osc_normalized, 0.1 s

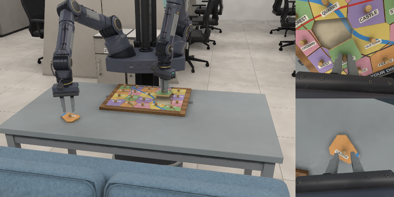R 586 -340 828, 0 0 -100, 15 -99 0, 29. L 368 105 829, 0 0 -100, -69 -73 0, 12. Base. Camera 1870 70 1450, -91 -3 -41, -3 100 -2

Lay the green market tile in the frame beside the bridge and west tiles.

[-0.001, 0.008, 0.001, 0.000, 0.000, 0.000, 0.47, -0.002, 0.008, -0.004, 0.000, 0.000, 0.000, 0.84, 0.000, 0.000, 0.000]
